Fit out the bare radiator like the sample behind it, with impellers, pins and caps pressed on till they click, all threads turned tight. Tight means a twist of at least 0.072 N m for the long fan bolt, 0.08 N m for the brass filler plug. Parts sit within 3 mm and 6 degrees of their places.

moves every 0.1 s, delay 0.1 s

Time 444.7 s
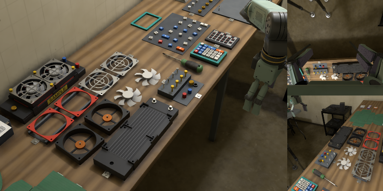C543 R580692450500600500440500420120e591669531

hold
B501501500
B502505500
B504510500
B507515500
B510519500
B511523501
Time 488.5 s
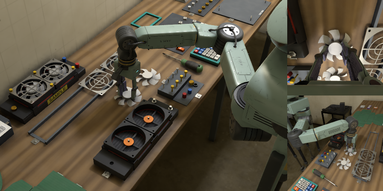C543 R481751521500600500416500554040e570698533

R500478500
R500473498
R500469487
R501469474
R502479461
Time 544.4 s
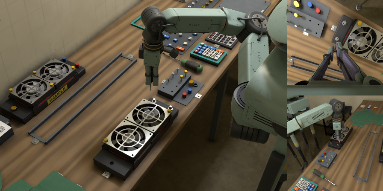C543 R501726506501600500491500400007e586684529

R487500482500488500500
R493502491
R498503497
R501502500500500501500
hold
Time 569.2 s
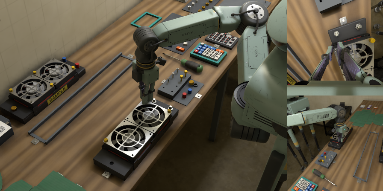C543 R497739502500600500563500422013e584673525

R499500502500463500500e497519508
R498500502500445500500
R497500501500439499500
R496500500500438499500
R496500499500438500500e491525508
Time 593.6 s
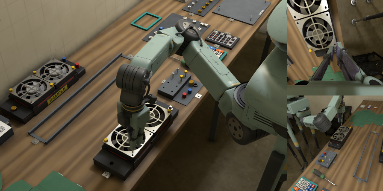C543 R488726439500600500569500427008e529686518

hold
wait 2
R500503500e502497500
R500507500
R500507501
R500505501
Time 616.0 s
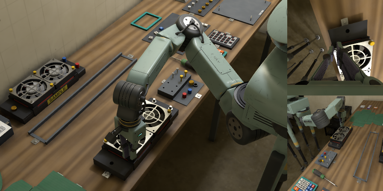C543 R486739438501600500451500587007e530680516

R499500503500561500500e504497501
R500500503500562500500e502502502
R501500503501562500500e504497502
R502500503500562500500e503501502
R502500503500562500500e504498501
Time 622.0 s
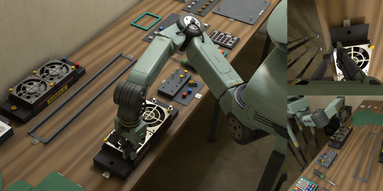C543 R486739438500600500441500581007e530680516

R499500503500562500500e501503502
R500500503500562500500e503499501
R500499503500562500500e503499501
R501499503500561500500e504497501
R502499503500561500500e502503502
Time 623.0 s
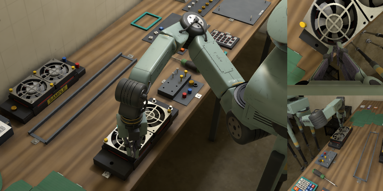C543 R487739440500600500600500499007e534677517

R501499500500515500500
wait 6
R500498500
hold
hold
R500498500500500500510
R500498500500500500506
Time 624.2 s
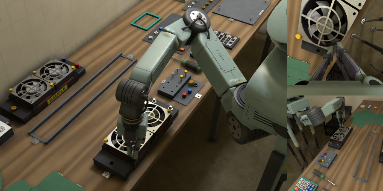C543 R487739440500600500599500486007e535675517

hold
hold
R500500500500487500500
R498500500500463500500e492519504
R497500499500445500500
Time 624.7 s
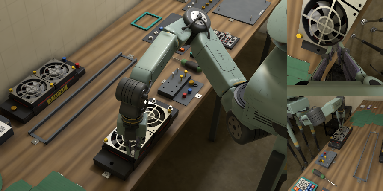C543 R487738440500600500600500500013e534678517

R496501499500440500500e486529503
R497500498500438500500e486529502
R498500498500438500500
R499500497500437500500
R499500497501438500500e494505498
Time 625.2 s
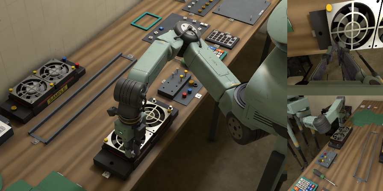C543 R486738439500600500546500589013e527692518

R500500497501439500500e496499497
R501500496500440500500e499495498
R501501496500438500500e496505499
R502500497500438500500e499499499
R502500498500439500500
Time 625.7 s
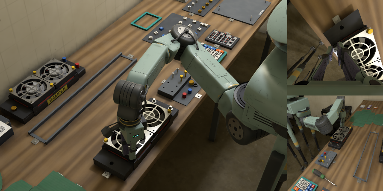C543 R486739438500600500440500580013e526692517

R503500499500438500500e501496499
R503500499500439500500e500500500
R504499500500438500500e503494500
R504500500500439500500e501503501
R503500501500439500500e503498501
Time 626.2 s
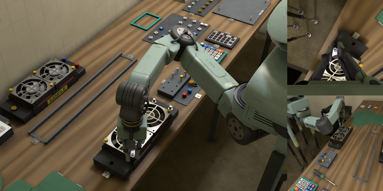C543 R488738437500600500402500482013e526691518

R502500502500438500500e502503502
R502500503500439500500e504498502
R502501503500438500500e502504502
R501501503501439500500e502499501
R501500502500452500486e502500501
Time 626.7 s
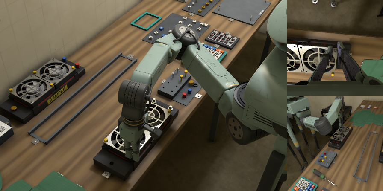C543 R489739438500600500474500403013e528692519

R500500501500476500500
R500500501500493500500
hold
hold
hold
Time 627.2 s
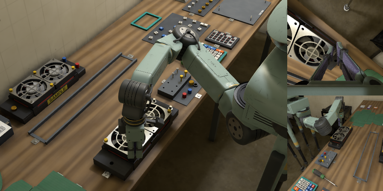C543 R489739439500600500507500400008e528692519

hold
hold
R500500499500514500500
R500500498500537500500
R499500497500554500500
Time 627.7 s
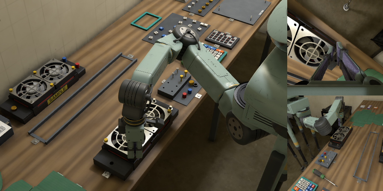C543 R489739438500600500493500400007e529689519

R498500497500561500500
R498500498500561500500
R497500498500561500500e502486496
R497500499500561500500e500493497
R497500500500561500500e499499499
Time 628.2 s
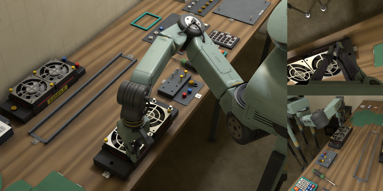C543 R488739437500600500408500461007e531680516

R497500500500561500500e498501499
R497500501500561500500e499500499
R497500502500562500500e499503501
R498500503500561500500e501500501
R498500503500562500500e501503502
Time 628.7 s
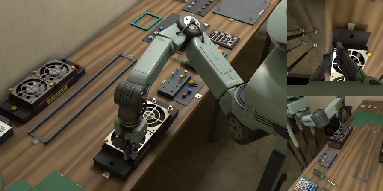C543 R486739437500600500424500565007e530680516

R499500503500563500500e503498501
R500500504500562500500e502501501
R501500504500561500500e503500502
R501500504500562500500e503501502
R502500503500561500500e504498501
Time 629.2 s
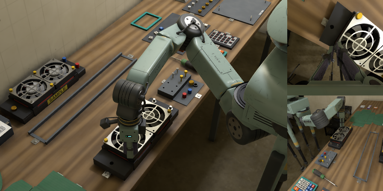C543 R486739439500600500526500597007e531680517

R503500503500563500500e504499502
R503500502500562500500e502502502
R504500501500561500500e503498501
R504500501500561500500e508486498
R503500500500548500500e509482497
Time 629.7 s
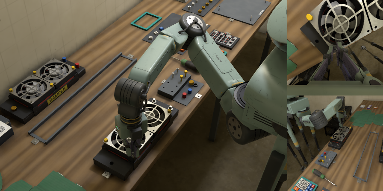C543 R487739440500600500598500518007e534677517

R502500500500524500500
R501500500500507500500
hold
hold
R500500500500499500510
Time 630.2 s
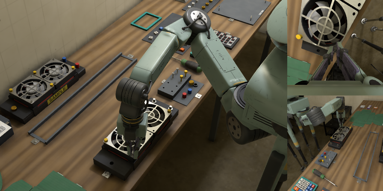C543 R487739440500600500599500485007e535675517

R500500500500499500506
hold
hold
R499499500500488500500
R498499500500466500500
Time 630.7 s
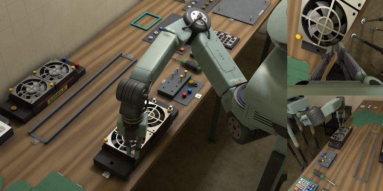C543 R488739440500600500599500487014e535675517

R497499499500450500500
R497500499500445500500e487527503
R497500498500444500500
R497501498500444500500
R498500498500445500500
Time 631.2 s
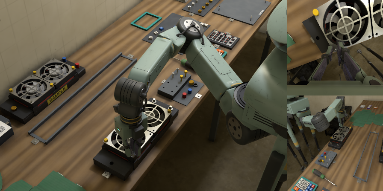C543 R486738440500600500571500571013e529688518

R499500497500445500500e491514498
R500500497501443500500e494505498
R500500497501444500500e495503498
R501500497500444500500e498498498
R501500497500443500500
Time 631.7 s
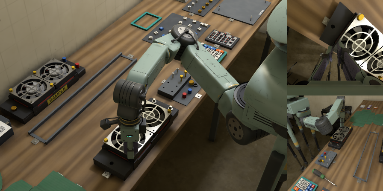C543 R486738438500600500477500597013e526691517

R502501497500445500500e500498500
R502502497500445500500e500499500
R502501499500457500486
R501501500500476500500
hold
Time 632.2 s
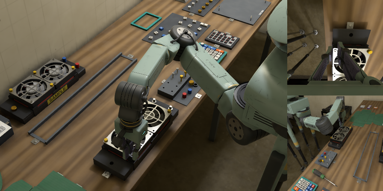C543 R487739437500600500410500544012e525693517

hold
hold
hold
hold
hold
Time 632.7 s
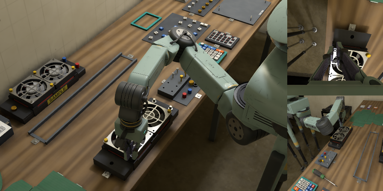C543 R487739437500600500409500542007e525693517

R499500500500512500500
R498500501500534500500
R498500501500550500500
R498500502500556500500
R498499503500556500500
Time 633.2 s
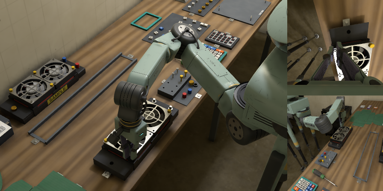C543 R486739438500600500442500582007e528685517

R499499503500556500500
R500500503500556500500e506491500
R500500503500556500500e504497501
R501500503500556500500e504497501
R502499503500557500500e504497501
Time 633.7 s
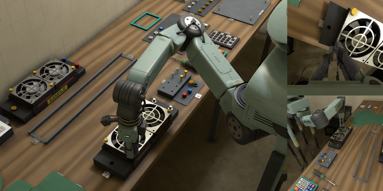C543 R486739439500600500539500592007e532680517

R503499502501556500500e502499501
R503499502500557500500e502500500
R503499501500556500500
R503499501500557500500e510479496
R503499501500545500500
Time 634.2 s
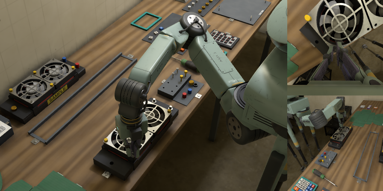C543 R487739440500600500599500516007e535675517

R501499500500523499500
hold
R500499500
hold
R500499500500500500510
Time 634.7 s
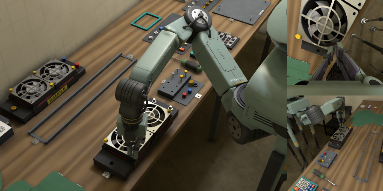C543 R487739440500600500599500486007e536673516

R500499500500500500507
hold
hold
R500498500e499503501
R500495500e498506502
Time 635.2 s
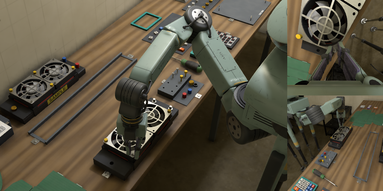C543 R487738440501600500599500486014e536673516

R501491503500497500500e501508505
R504489510500492500500
R508491521500484500500
R512496534500475500500
R516499545500467500500
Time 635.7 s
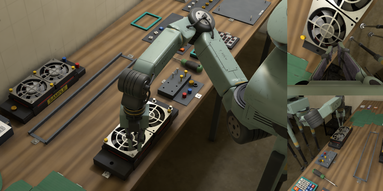C543 R490734449500600500600500508014e543679522

R518500550500463500500e541536525
R519500554501459500500e549528521
R519501554501459500500e556510513
R520500555501458499500e561498507
R520500553501459499500e557498502
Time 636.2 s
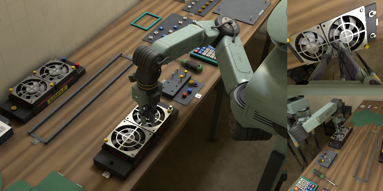C543 R499734473499600500575501566014e564690531

R519500555501458500500e556496497
R519500553500459500500e551493493
R519500553501459500500e544500493
R519500554501458500500e538502492
R519500553501458500500e534498490
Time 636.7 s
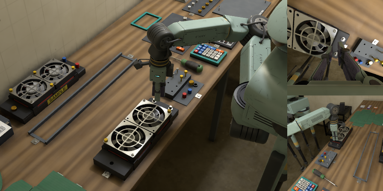C543 R510734504500600499503501600014e596689529

R519499554501458499500e530499491
R519500554501458500500e526496490
R519501554501458500500e521500492
R519500552501460500500e517496492
R516500546501464500500e510501496
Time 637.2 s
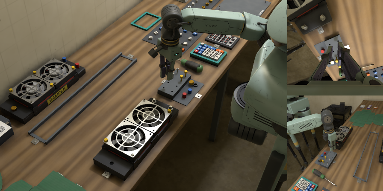C543 R521734532500600499435500576014e609689524

R512505536501472500500
R507513521500483500500
R503515509501492499500
R500510502
R499504500
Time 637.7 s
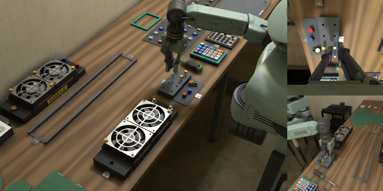C543 R524739543500600500416500554014e611693524

hold
R500500500
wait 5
R500501500
hold
hold
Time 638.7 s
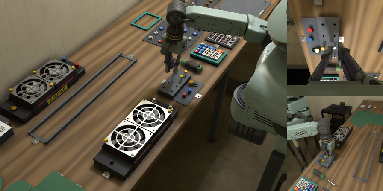C543 R524740543500600500416500555014e611693524

hold
R500505499
R500509498
R500510498
R500508499
R501505500
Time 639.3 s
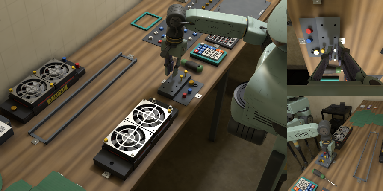C543 R524743542500600500416500555014e612695524

hold
R500501500
R500501500500500500486
hold
hold
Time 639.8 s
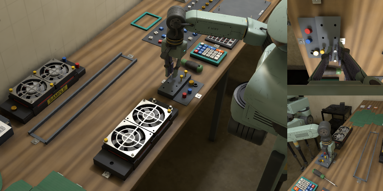C543 R525744542500600500416500555010e612695524

hold
hold
hold
hold
hold
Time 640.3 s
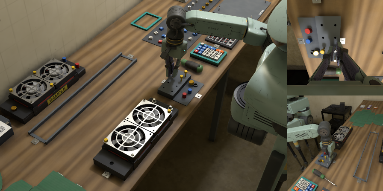C543 R525744542500600500416500555008e612695524

hold
hold
R500488500
R499476500
R499466499500498500500
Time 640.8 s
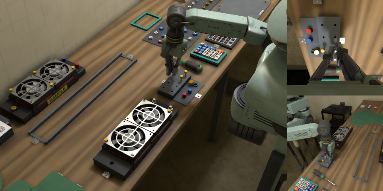C543 R524739542500600500416500555007e612693524

R499464495500495500500e497473494
R496469482499483500500e498473493
R492477468500469500500e496482496
R489489459500459500500
R489497455499455500500e491504505
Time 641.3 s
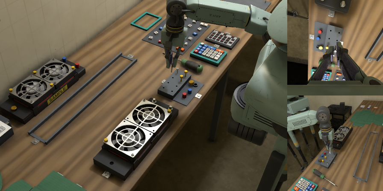C543 R522725531500600501402500518007e609683522

R489500454499454500500e491496502
R489500454500455500500e488495503
R489501453500454499500e482503508
R489501454499455499500e477510512
R488501455499455500500e478498507
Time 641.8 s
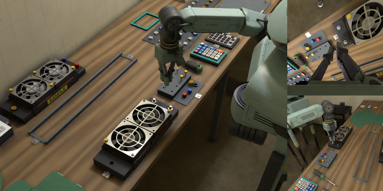C543 R516726507500600501421501439007e602684526

R488500454499454500500e475493505
R489500453499454500500e468498506
R489500454499455500500e463508510
R489501455499455500500e456508508
R489501456500456500500e454508507
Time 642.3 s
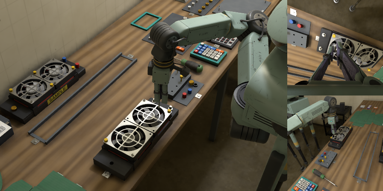C543 R510726482500600500493500400007e584684530

R490500460500460500500e455507504
R492500466499466500500e461506501
R494500474499474500500e470503499
R495501482499482500500
R497502491500491500500
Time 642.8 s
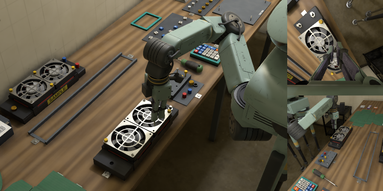C543 R506726466500600500548500412007e565686530

hold
R500502500
hold
hold
hold
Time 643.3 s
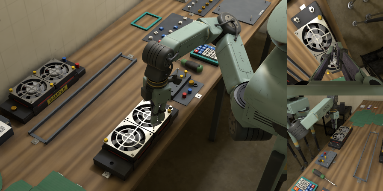C543 R505727465500600500549500413007e564687530

hold
R501503500
R501506499
R501506499
R500505500
R500504500
R500504500
